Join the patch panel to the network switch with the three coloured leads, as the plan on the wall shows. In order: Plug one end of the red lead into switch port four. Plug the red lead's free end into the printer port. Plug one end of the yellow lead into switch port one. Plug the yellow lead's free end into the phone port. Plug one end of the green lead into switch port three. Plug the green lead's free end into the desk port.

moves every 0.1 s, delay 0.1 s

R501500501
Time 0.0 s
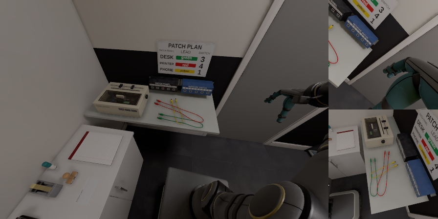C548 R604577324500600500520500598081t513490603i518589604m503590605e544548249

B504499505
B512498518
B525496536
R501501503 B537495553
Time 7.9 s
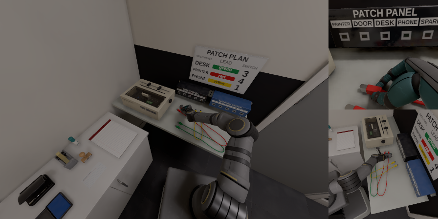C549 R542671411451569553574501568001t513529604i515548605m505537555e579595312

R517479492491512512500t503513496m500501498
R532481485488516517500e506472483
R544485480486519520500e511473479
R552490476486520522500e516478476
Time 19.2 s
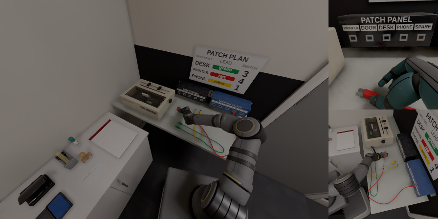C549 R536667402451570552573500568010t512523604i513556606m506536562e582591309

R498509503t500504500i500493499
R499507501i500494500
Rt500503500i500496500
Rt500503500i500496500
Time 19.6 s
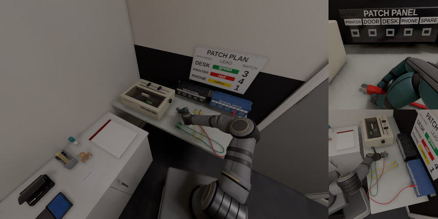C549 R535671404451570552573500569005t513526604i513551605m506536562e580594311

R500500500t500501500i501495500
R500501500t500502499i500496499
Rt501508498i502492497m500500498
Rt501514495i502488494m500500497
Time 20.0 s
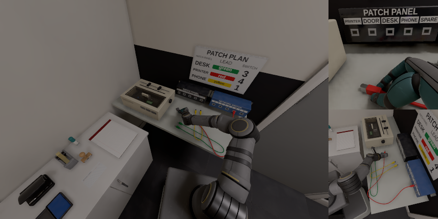C549 R535671404451570552573500568003t513527604i513548606m506536562e580595311

Ri502488495
Rt501514495i502487495m500500497
hold
Rm500500497
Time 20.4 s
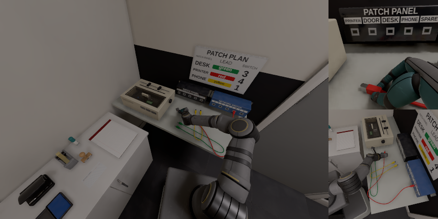C549 R534672404451570552573500569001t513528604i513548605m506537559e580595311

hold
hold
R501495503499502502500m500500497
R500490505497504504500
R499482509493509509500e493489500
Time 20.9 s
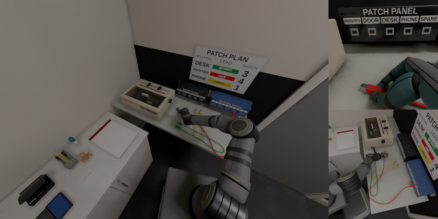C549 R535671404451569552574502568001t513528604i513548605m506537555e580595311

R499477511490514514500
R499476511487518519500t501513496m500501499
R499477510487520521500
R498480509487521523500
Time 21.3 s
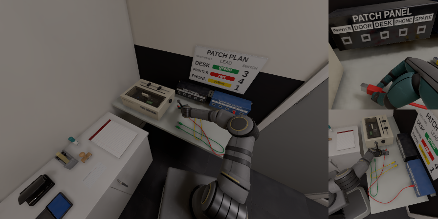C549 R534664408448567552582522553001t513528604i513548605m506537554e577591311

R498481509488521524500
R498484511490521525500
R498487514491521526500
R498490517493521526500
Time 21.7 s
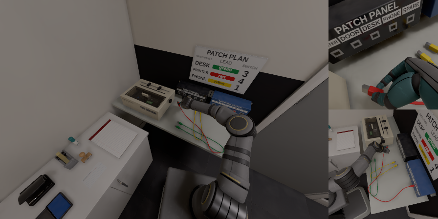C549 R533657411443559557581552527002t512528604i513548605m506538553e576590312

R498492518495521526500
R497493519497521526500
R496493519499521527500
R496493519500521527500
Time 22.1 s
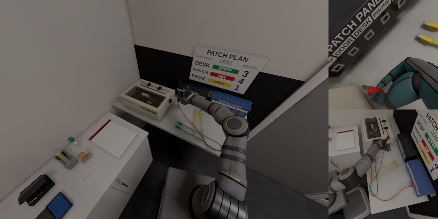C549 R532654418443545569564577504002t512528604i513548605m506538553e575596314

R497493519502521527500
R496493519504521527500
R496494520505521526500
R495495519507521525500
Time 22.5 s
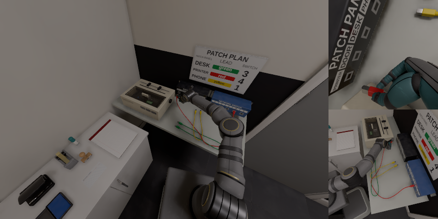C549 R530651425451525583535593493002t512528604i513548605m506538553e573601316

R496498518508520524500e494510504
R496506514507517520500
R498514511506513516500
R499517506504508510500
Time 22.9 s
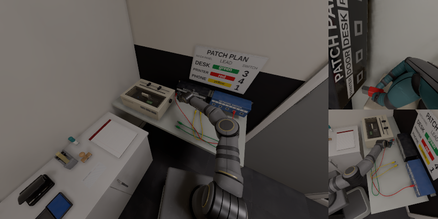C549 R529651432467507594507600495002t512528604i513548605m506538553e571604318

R500516503t503513496m500500499
R501510500
hold
hold
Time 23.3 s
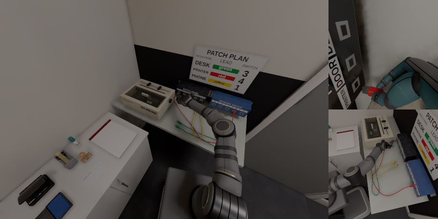C549 R529656433471502596500600498002t512528604i513548605m506538553e569607318

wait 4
R501499500
hold
hold
hold
R501499501499500501500
R502499502498500502500
